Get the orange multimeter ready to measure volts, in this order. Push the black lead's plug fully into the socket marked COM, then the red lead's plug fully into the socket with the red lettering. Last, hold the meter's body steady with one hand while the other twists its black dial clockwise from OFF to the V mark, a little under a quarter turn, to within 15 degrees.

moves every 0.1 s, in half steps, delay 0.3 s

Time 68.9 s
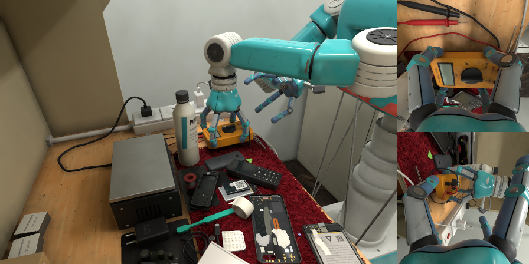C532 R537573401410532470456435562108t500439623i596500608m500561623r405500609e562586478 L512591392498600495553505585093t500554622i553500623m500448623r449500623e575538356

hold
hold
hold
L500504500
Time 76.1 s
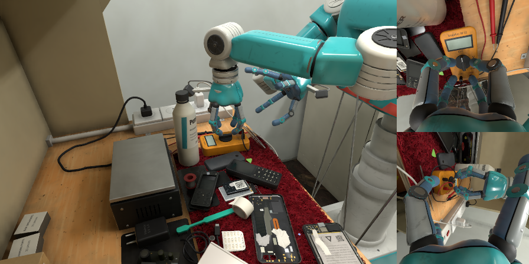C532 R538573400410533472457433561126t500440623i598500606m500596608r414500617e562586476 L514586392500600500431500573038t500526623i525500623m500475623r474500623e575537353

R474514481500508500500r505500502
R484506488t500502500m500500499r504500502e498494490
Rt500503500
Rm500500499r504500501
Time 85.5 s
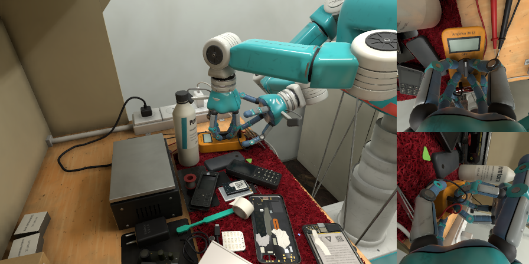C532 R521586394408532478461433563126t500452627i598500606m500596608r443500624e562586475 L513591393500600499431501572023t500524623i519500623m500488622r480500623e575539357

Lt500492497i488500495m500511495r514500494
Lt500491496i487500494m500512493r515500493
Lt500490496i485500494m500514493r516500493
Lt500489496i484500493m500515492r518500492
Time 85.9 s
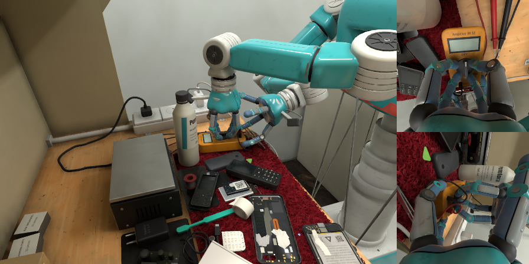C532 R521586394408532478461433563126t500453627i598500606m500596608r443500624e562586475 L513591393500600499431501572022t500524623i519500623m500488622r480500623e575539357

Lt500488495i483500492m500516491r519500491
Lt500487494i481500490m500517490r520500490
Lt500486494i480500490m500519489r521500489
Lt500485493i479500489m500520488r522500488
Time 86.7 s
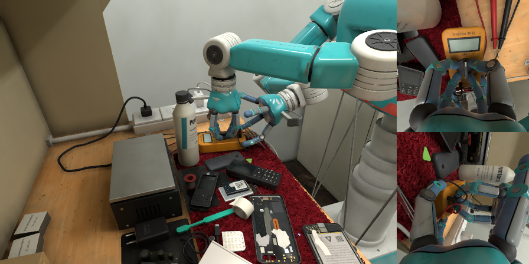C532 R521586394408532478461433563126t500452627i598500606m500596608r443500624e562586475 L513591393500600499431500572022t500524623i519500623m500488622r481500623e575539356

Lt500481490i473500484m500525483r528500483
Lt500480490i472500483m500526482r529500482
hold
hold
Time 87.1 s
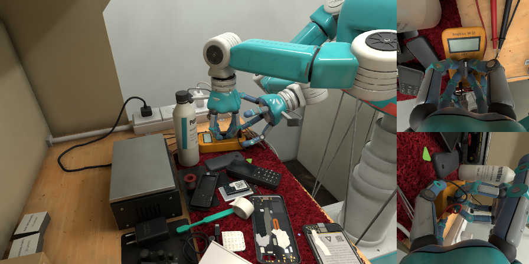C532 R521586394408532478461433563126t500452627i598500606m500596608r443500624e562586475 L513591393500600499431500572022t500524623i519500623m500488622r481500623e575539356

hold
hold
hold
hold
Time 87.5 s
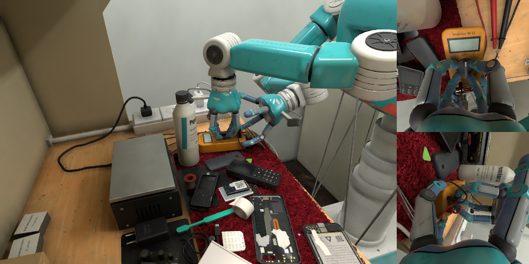C532 R521586394408532478461433563126t500452627i598500606m500596608r443500624e562586475 L513591393500600499431500572022t500523623i519500623m500488622r481500623e575539356

hold
hold
hold
hold
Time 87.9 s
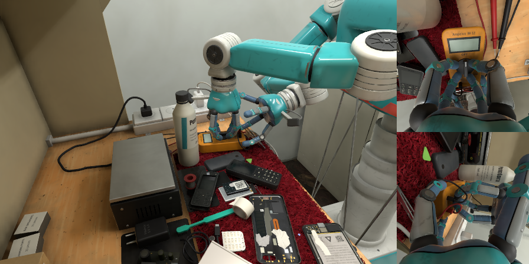C532 R521586394408532478461433563126t500452627i598500606m500596608r443500624e562586475 L513591393500600499431500572022t500523623i519500623m500488622r481500623e575539356

R503498500 L500502503
R503500500
R501502498
R503504497 L500500506
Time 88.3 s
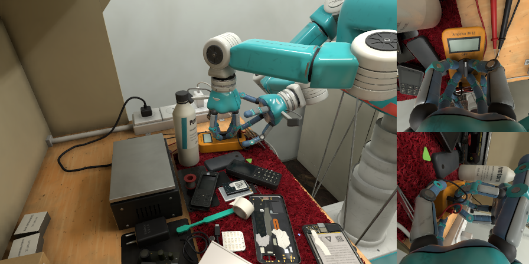C532 R521586394408532478461433563126t500452627i598500606m500596608r443500624e562586475 L513591393500600499431501572022t500523623i519500623m500488622r481500623e575538357

hold
R503502500
L502500504
hold
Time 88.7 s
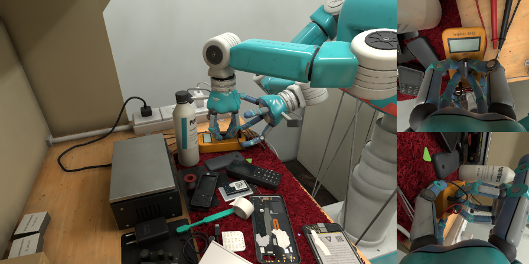C532 R521586394408532478462433563126t500453627i598500606m500596608r443500624e562586475 L512591394500600499431501572022t500523623i519500623m500488622r481500623e575538357

hold
hold
hold
hold
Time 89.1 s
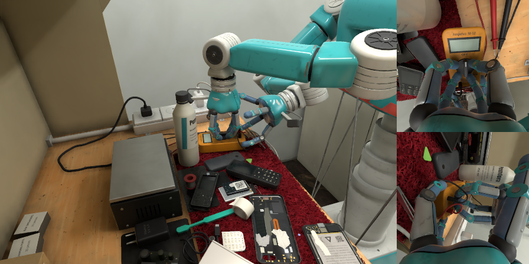C532 R521586394408532478462432563126t500453627i598500606m500596608r443500624e562586475 L513591394500600499431501572022t500523623i519500623m500488622r481500623e575538357

hold
hold
hold
hold
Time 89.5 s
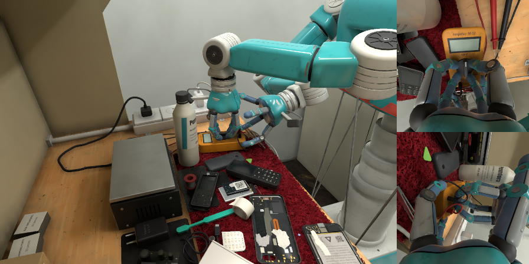C532 R521586394408532478462432563126t500453627i598500606m500596608r443500624e562586475 L513591394500600499431501572022t500523623i519500623m500488622r481500623e575538357

hold
hold
hold
hold
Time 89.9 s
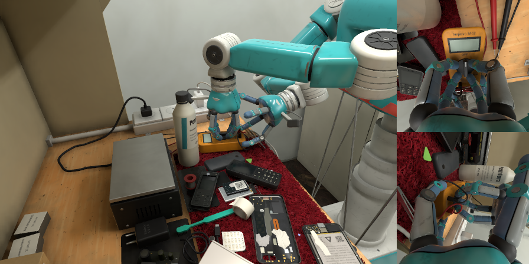C532 R521586394408532478462432563126t500453627i598500606m500596608r443500624e562586475 L513591394500600499431501572022t500523623i519500623m500488622r481500623e575538357

hold
hold
hold
hold
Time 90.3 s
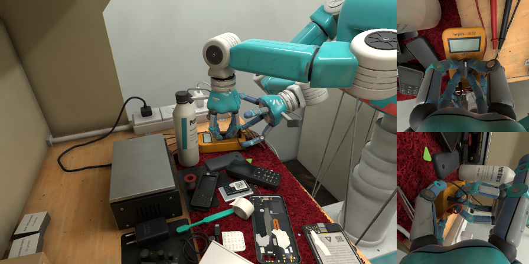C532 R521586394408532478462432563126t500453627i598500606m500596608r443500624e562586475 L513591394500600499431501572022t500523623i519500623m500488622r481500623e575538357

hold
hold
hold
hold
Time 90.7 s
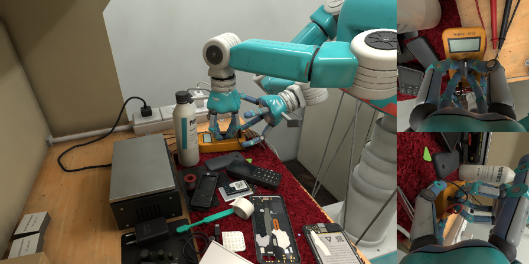C532 R521586394408532478462432563126t500453627i598500606m500596608r443500624e562586475 L513591394500600499431501572022t500523623i519500623m500488622r481500623e575538357

hold
hold
L500498506500500500500
L500496506497500500500
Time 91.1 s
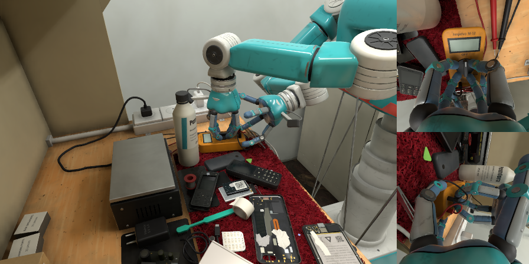C532 R521586394408532478462432563126t500453627i598500606m500596608r443500624e562586475 L513591394500600499431501572022t500523623i519500623m500488622r481500623e575538357

L499496507
L498496509498500499500
L499496507500500500500
hold
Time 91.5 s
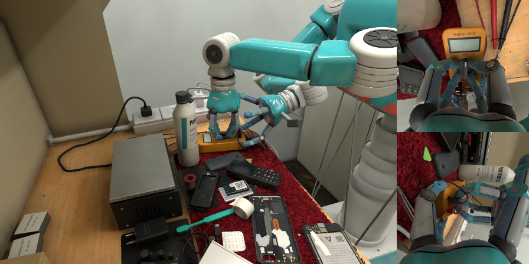C532 R521586394408532478462433563126t500454627i598500606m500596608r443500624e562586475 L512591394500600497431502572022t500523623i519500623m500488622r481500623e575538359

hold
hold
hold
hold
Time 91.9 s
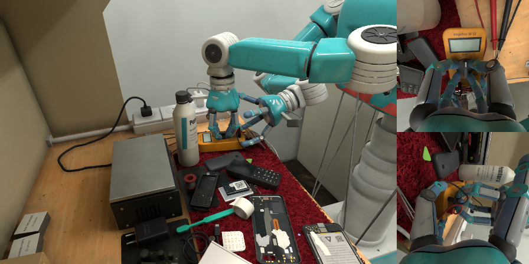C532 R521586394408532478462432563126t500454627i598500606m500596608r442500623e562586475 L512591394501600496431503572022t500523623i519500623m500487623r481500623e576537361

hold
hold
hold
hold
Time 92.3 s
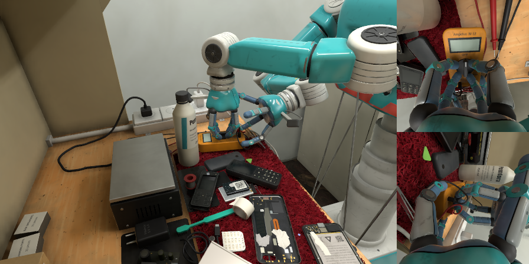C532 R521586394408532478462432563126t500454627i598500606m500596608r442500623e562586475 L512591394501600496431503572022t500523623i519500623m500487623r481500623e576537361

hold
hold
hold
hold
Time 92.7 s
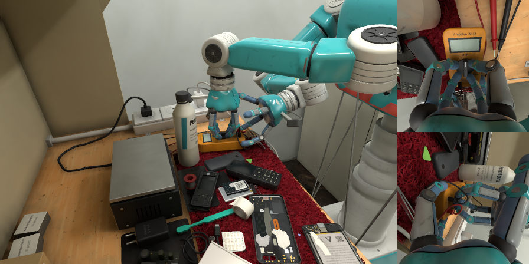C532 R521586394408532478462432563126t500454627i598500606m500596608r442500623e562586475 L512591394501600496431503572022t500523623i519500623m500487623r481500623e576537361

hold
hold
hold
hold
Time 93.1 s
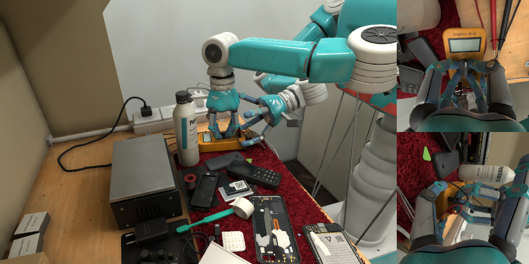C532 R521586394408532478462432563126t500454627i598500606m500596608r442500623e562586475 L512591394501600496431503572022t500523623i519500623m500487623r481500623e576537361

hold
hold
hold
hold
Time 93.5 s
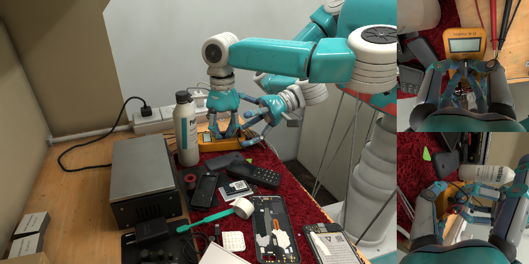C532 R521586394408532478462432563126t500454627i598500606m500596608r442500623e562586475 L512591394501600496431503572022t500523623i519500623m500487623r481500623e576537361

hold
hold
hold
hold
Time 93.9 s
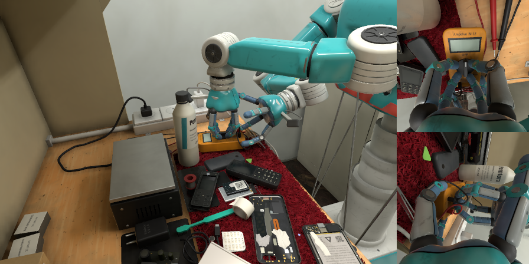C532 R521586394408532478462432563126t500454627i598500606m500596608r442500623e562586475 L512591394501600496431503572022t500523623i519500623m500487623r481500623e576537361

hold
hold
hold
hold
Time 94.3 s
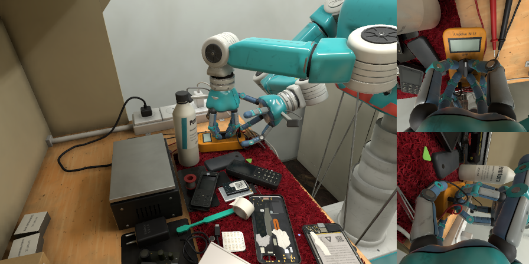C532 R521586394408532478462432563126t500454627i598500606m500596608r442500623e562586475 L512591394501600496431503572022t500523623i519500623m500487623r481500623e576537361

hold
hold
hold
hold
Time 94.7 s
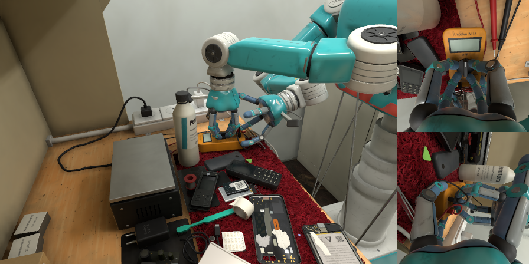C532 R521586394408532478462432563126t500454627i598500606m500596608r442500623e562586475 L512591394501600496431503572022t500523623i519500623m500487623r481500623e576537361

hold
hold
hold
hold
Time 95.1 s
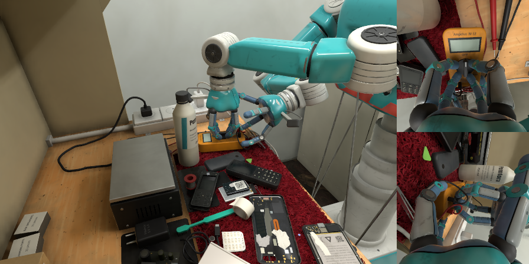C532 R521586394408532478462432563126t500454627i598500606m500596608r442500623e562586475 L512591394501600496431503572022t500523623i519500623m500487623r481500623e576537361

hold
hold
hold
hold
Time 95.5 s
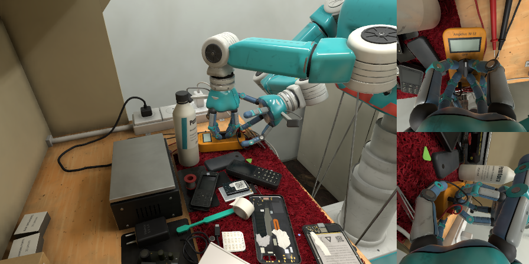C532 R521586394408532478462432563126t500454627i598500606m500596608r442500623e562586475 L512591394501600496431503572022t500523623i519500623m500487623r481500623e576537361

hold
hold
hold
hold
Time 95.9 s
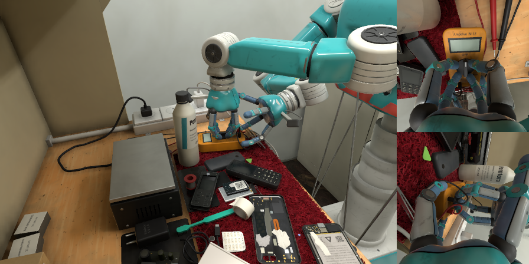C532 R521586394408532478462432563126t500454627i598500606m500596608r442500623e562586475 L512591394501600496431503572022t500523623i519500623m500487623r481500623e576537361

hold
hold
hold
hold
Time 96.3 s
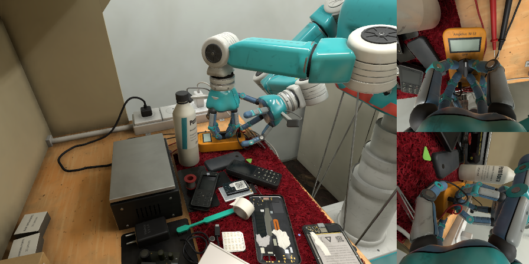C532 R521586394408532478462432563126t500454627i598500606m500596608r442500623e562586475 L512591394501600496431503572022t500523623i519500623m500487623r481500623e576537361

hold
hold
hold
hold
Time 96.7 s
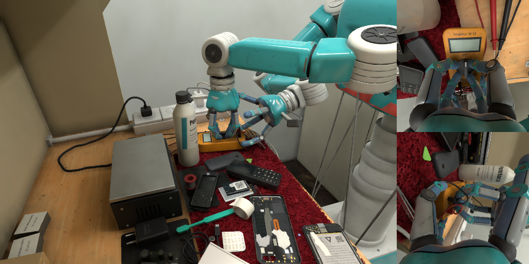C532 R521586394408532478462432563126t500454627i598500606m500596608r442500623e562586475 L512591394501600496431503572022t500523623i519500623m500487623r481500623e576537361

hold
hold
hold
hold
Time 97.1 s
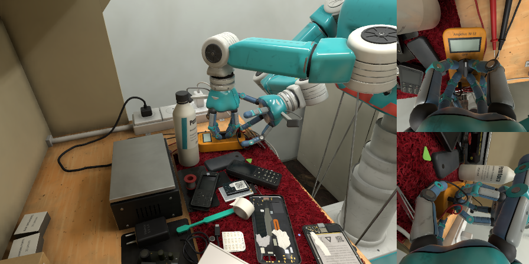C532 R521586394408532478462432563126t500454627i598500606m500596608r442500623e562586475 L512591394501600496431503572022t500523623i519500623m500487623r481500623e576537361

hold
hold
hold
L500494506
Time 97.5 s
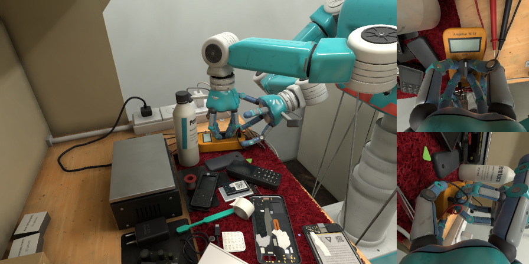C532 R521586394408532478462432563126t500454627i598500606m500596608r442500623e562586475 L512591394501600496431503572022t500523623i519500623m500487623r481500623e576537361

L500492506
hold
hold
L500492503
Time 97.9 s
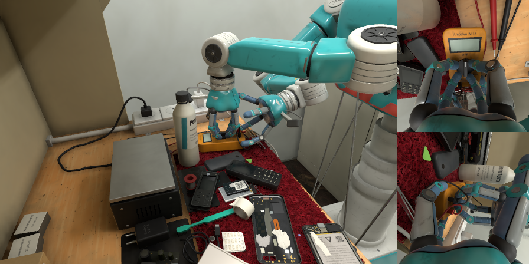C532 R521586394408532478462432563126t500454627i598500606m500596608r442500623e562586475 L512591394501600496431503572022t500523623i519500623m500487623r481500623e576537361

hold
hold
Lm500527481
hold
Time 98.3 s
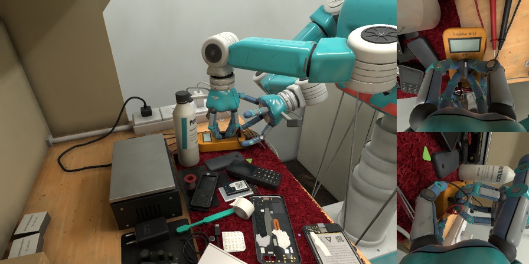C532 R521586394408532478462433563126t500454627i598500606m500596608r442500623e562586475 L512591394501600496431503572022t500523623i519500623m500487623r481500623e576537361

hold
hold
hold
hold
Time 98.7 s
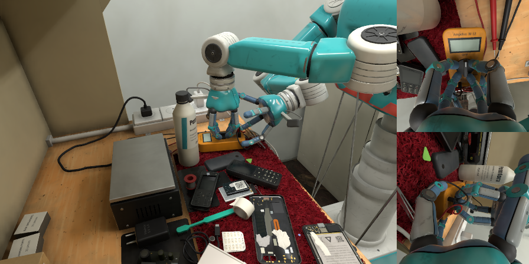C532 R521586394408532478462433563126t500454627i598500606m500596608r442500623e562586475 L512591394501600496431503572022t500523623i519500623m500487623r481500623e575537361

hold
hold
hold
hold
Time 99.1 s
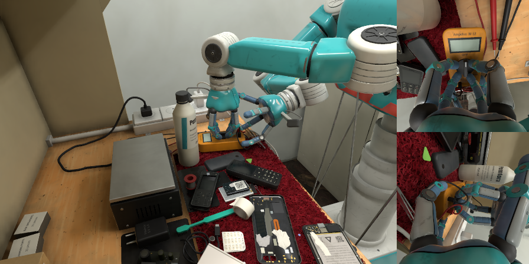C532 R521586394408532478462433563126t500454627i598500606m500596608r442500623e562586475 L512591394501600496431503572022t500523623i519500623m500487623r481500623e576537361

hold
hold
L500492506
hold
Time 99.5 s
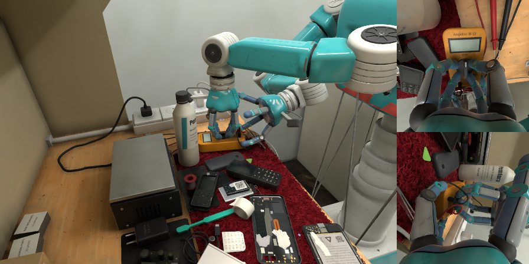C532 R521586394408532478462433563126t500454627i598500606m500596608r442500623e562586475 L512591394501600496431503572022t500523623i519500623m500487623r481500623e575537361

hold
hold
hold
hold
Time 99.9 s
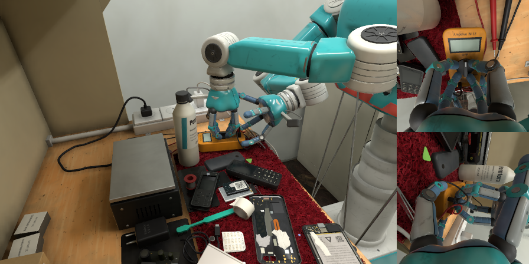C532 R521586394408532478462433563126t500454627i598500606m500596608r442500623e562586475 L512591394501600496431503572022t500523623i519500623m500487623r481500623e576537361

hold
hold
hold
hold
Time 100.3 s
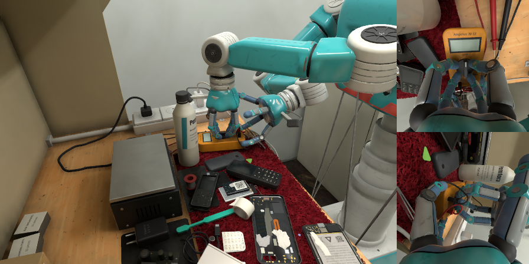C532 R521586394408532478462433563126t500454627i598500606m500596608r442500623e562586475 L512591394501600496431503572022t500523623i519500623m500487623r481500623e576537361

hold
hold
hold
hold
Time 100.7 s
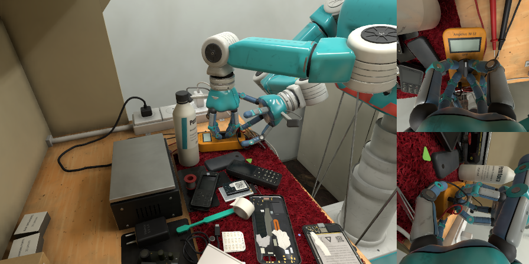C532 R521586394408532478462433563126t500454627i598500606m500596608r442500623e562586475 L512591394501600496431503572022t500523623i519500623m500487623r481500623e576537361

hold
hold
hold
hold
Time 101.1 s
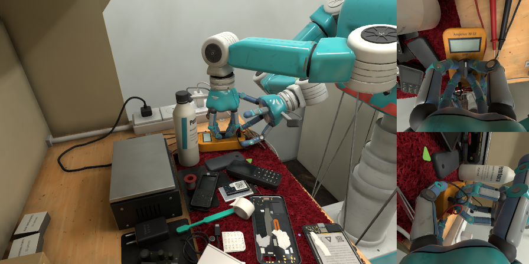C532 R521586394408532478462433563126t500454627i598500606m500596608r442500623e562586475 L512591394501600496431503572022t500523623i519500623m500487623r481500623e576537361

hold
hold
hold
hold
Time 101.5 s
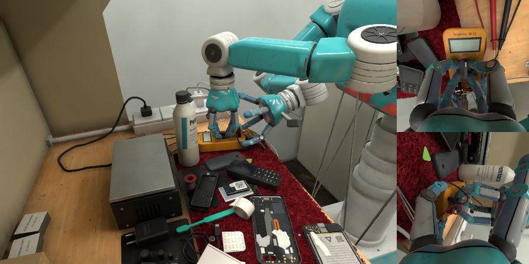C532 R521586394408532478462433563126t500454627i598500606m500596608r442500623e562586475 L512591394501600496431503572022t500523623i519500623m500487623r481500623e576537361

hold
hold
hold
hold
hold
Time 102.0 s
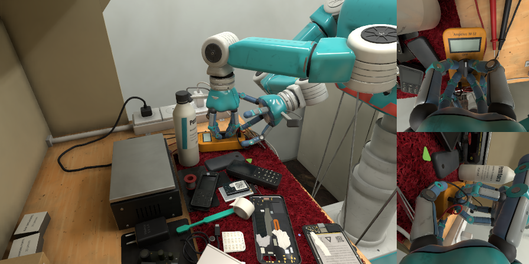C532 R521586394408532478462433563126t500454627i598500606m500596608r442500623e562586475 L512591394501600496431503572022t500523623i519500623m500487623r481500623e576537361

hold
hold
hold
hold
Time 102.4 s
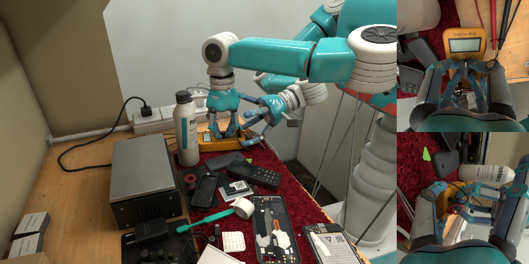C532 R521586394408532478462433563126t500454627i598500606m500596608r442500623e562586475 L512591394501600496431503572022t500523623i519500623m500487623r481500623e576537361

hold
hold
hold
hold
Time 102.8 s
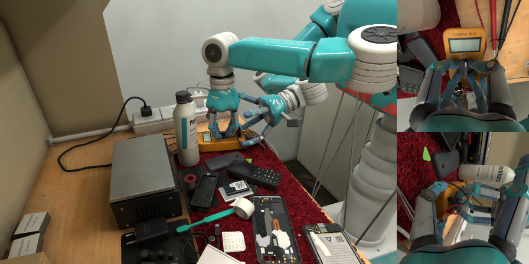C532 R521586394408532478462433563126t500454627i598500606m500596608r442500623e562586475 L512591394501600496431503572022t500523623i519500623m500487623r481500623e576537361

hold
hold
hold
hold
